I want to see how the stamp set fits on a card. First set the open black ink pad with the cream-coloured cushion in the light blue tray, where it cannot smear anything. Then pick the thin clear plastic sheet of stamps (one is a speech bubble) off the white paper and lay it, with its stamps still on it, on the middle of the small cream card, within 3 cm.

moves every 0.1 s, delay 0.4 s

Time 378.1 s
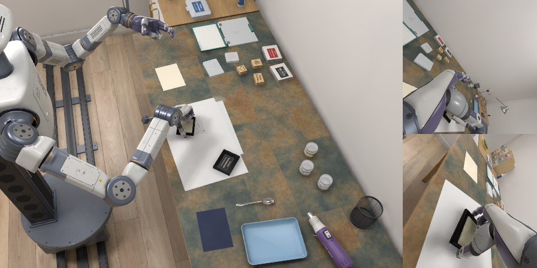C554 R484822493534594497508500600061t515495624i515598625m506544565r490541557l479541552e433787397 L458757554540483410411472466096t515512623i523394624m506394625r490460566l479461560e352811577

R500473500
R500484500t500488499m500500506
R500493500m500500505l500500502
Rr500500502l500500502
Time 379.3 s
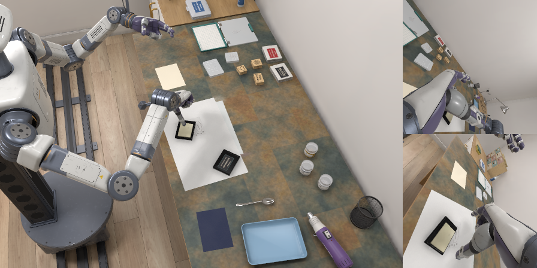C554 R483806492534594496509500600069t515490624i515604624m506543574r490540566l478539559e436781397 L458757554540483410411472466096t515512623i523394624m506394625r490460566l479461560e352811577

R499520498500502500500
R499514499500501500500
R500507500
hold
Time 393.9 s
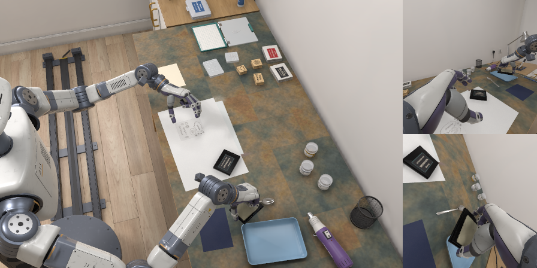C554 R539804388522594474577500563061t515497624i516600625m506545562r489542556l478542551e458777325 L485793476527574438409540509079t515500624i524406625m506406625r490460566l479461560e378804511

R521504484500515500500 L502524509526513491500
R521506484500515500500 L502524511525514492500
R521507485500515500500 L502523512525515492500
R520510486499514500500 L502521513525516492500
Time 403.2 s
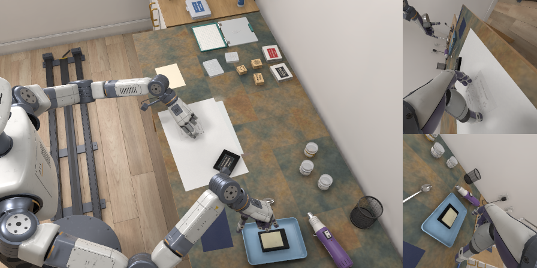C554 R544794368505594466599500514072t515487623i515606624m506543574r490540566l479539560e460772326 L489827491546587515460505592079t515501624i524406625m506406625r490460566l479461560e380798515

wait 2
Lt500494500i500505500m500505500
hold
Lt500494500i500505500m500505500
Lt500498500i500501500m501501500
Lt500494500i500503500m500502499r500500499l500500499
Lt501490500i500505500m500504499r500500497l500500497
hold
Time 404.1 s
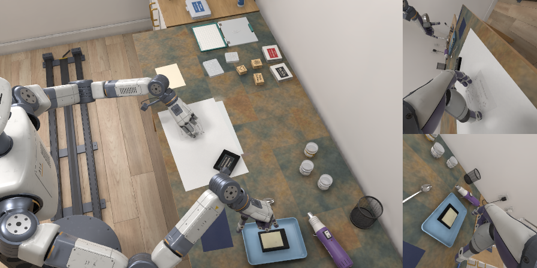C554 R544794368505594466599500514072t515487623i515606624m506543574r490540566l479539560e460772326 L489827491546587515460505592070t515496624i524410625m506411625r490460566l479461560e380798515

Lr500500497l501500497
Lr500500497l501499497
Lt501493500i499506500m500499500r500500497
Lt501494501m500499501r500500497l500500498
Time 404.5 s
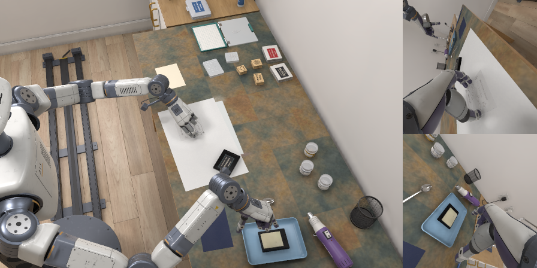C554 R544794368505594466599500514072t515487623i515606624m506543574r490540566l479539560e460772326 L489827491546587515460505592067t515494624i524409625m506415624r490460563l479461557e380798515

Li499505501l500500498
L500499500r500499498l500499499
L500498500t501493500i500506501m500501500l500499499
L500497500t501493500l500499499
L500495501r499499498
L499491503l500499499
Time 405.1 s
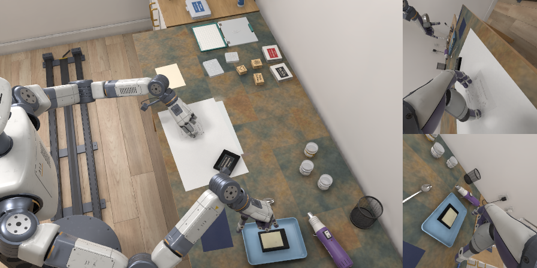C554 R544794368505594466599500514072t515487623i515606624m506543574r490540566l479539560e460772326 L489827491546587515460505592067t515493625i524409625m506414625r491460559l479460553e380798515

L498487506l500499499
L495486515
L491487526r500499499
L487490538
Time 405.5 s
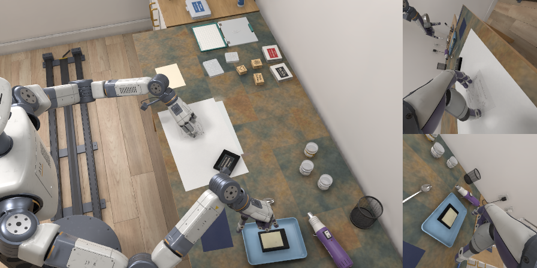C554 R544794368505594466599500514072t515487623i515606624m506543574r490540566l479539560e460772326 L489825492546587515460505592066t515493625i524409626m506415625r490459557l479459552e380797515

L485493546
L483496551
L482497553
L482499553
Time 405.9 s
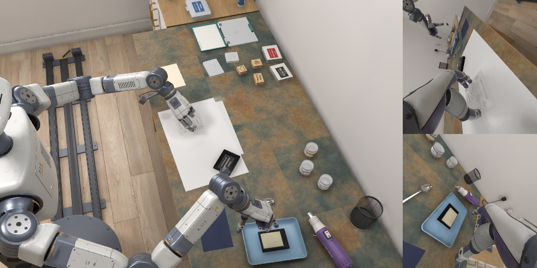C554 R544794368505594466599500514072t515487623i515606624m506543574r490540566l479539560e460772326 L486820499546587515460505592066t515493625i524408626m506415625r490458556l478458551e377794519

L482499553500499500500
L483500553
L482500554
L483500553
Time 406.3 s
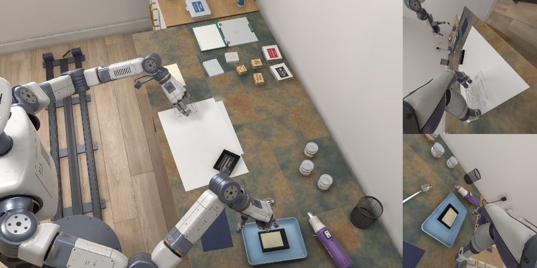C554 R544794369505594466599500514072t515487623i515606624m506543574r490540566l479539560e460772326 L480818518546587515461505592066t515493625i524408626m506415625r490458556l478458551e372790524

L483500552
L484501548
L485502544
L487505537
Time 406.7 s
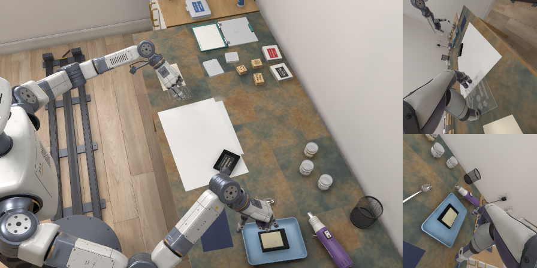C554 R544794368505594466599500514072t515487623i515606624m506543574r490540566l479539560e460772326 L473818539546587515460506591066t515493625i524408626m506415625r490458556l478458551e370786527

L490507532
L493509522
L496510514
L497509506
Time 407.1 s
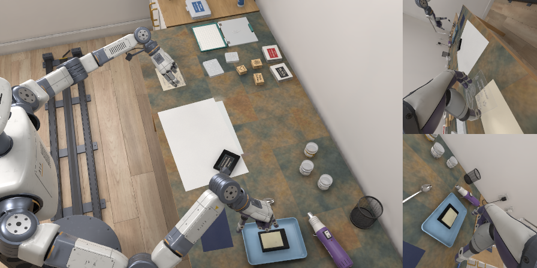C554 R544794369505594466599500514072t515487623i515606624m506543574r490540566l479539560e460772326 L467819558547587515460506591066t515493625i524408626m506415625r490458556l478458551e374781528

hold
hold
hold
hold
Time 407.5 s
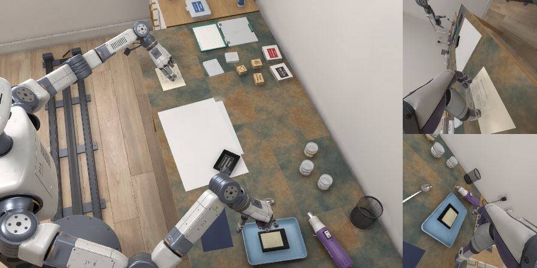C554 R544794368505594466599500514072t515487623i515606624m506543574r490540566l479539560e460772326 L464822566546587515460506591066t515493625i524408626m506415625r490458556l478458551e377780528

L500502500
L500504500
L501505500
L501505500
L500505500
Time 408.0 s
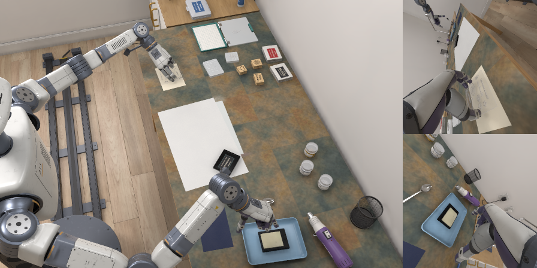C554 R544794368505594466599500514072t515487623i515606624m506543574r490540566l479539560e460772326 L464823566546587515460505591066t515493625i524408626m506415625r490458556l478458551e377780528

L500505500
L500504500
hold
hold
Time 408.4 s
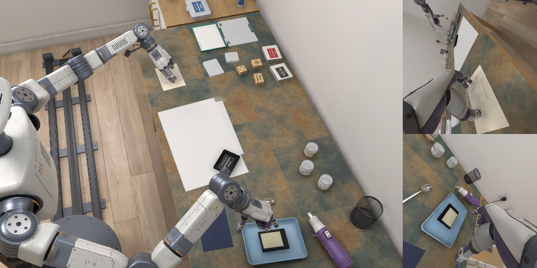C554 R544794368505594466599500514072t515487623i515606624m506543574r490540566l479539560e460772326 L464825566546587515460505591066t515493625i524408626m506415625r490458556l478458551e378780527

hold
L500501501i499506500r500499500
Lt500498500i499503500m500497500r500501502l500500501
L500500500t500504500i499499500m500493500r500501503l501502505
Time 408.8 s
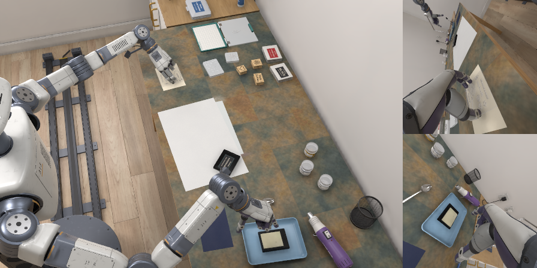C554 R544794369505594466599500514072t515487623i515606624m506543574r490540566l479539560e460772326 L464826566546587515460505591066t515493625i524408626m506415625r490458556l478458551e378780527

Lt500508500i500497500m500491500r500501506
Lt500508499m500493500r500501505l500501503
Li500498500l500500502
L500498500r500500502l500500502
L500490500r500500502
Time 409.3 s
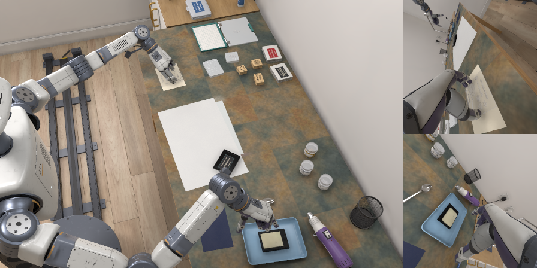C554 R544794368505594466599500514072t515487623i515606624m506543574r490540566l479539560e460772326 L464826566546587515460505591073t515496625i524407626m506409625r490459560l479460555e378780527

L499479499r500500502l500500502
L497465498r500500502
L494457494e481490509
L487453487l500501501
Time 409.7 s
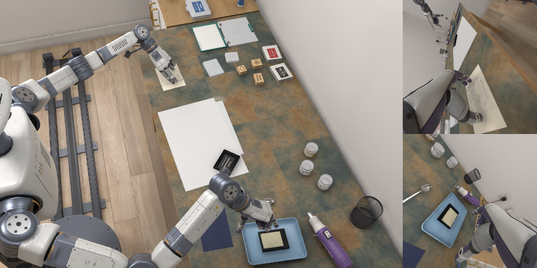C554 R544794369505594466599500514072t515487623i515606624m506543574r490540566l479539560e460772326 L464825566546587515460505591081t515501624i524405626m506405625r490459564l478460558e378780527

L481455480500500500500
L477461478
L479468478l501500500
L483475481
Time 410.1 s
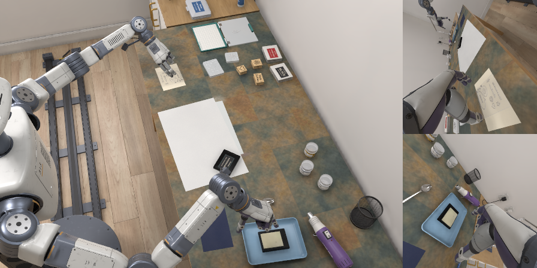C554 R544794369505594466599500514072t515487623i515606624m506543574r490540566l479539560e460772326 L462810564546587516460505591081t515501624i524405626m506405625r490459566l478460559e371777531

L487481486
L493490493
hold
L500500500
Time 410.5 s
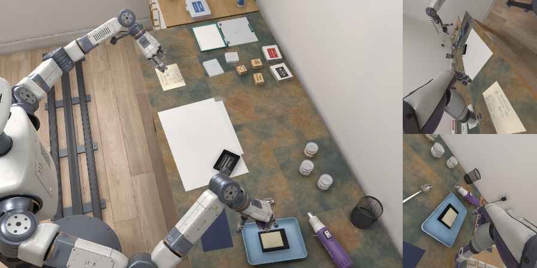C554 R544794368505594466599500514072t515487623i515606624m506543574r490540566l479539560e460772326 L454797556546587516459504591081t515501624i524405626m506405625r490459566l479461560e357774534

hold
hold
hold
hold
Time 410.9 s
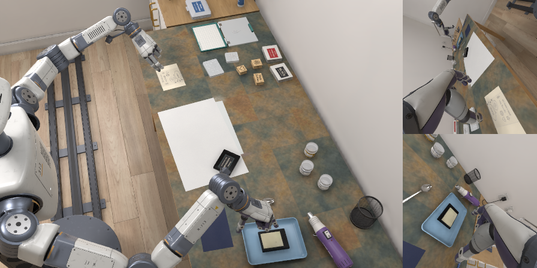C554 R544794368505594466599500514072t515487623i515606624m506543574r490540566l479539560e460772326 L452794554546587516460505591081t515501624i524405626m506405625r490459566l479461560e355773534

hold
hold
hold
hold
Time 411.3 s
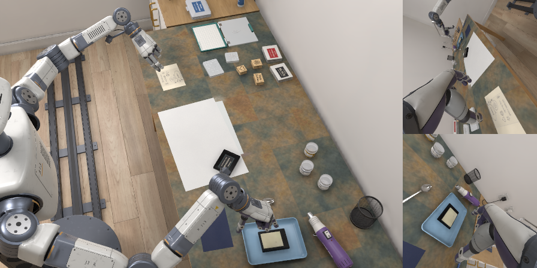C554 R544794368505594466599500514072t515487623i515606624m506543574r490540566l479539560e460772326 L452794554546587516460505591081t515501624i524405626m506405625r490459566l479461560e354773534

hold
hold
hold
hold
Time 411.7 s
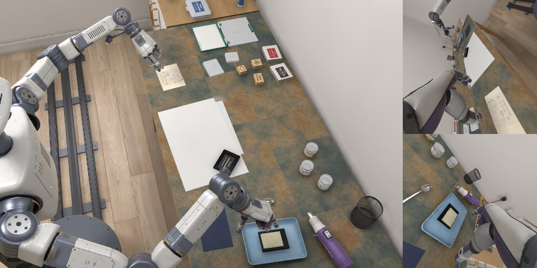C554 R544794368505594466599500514072t515487623i515606624m506543574r490540566l479539560e460772326 L452794554546587516460505591081t515501624i524405626m506405625r490459566l479461560e355773534

done
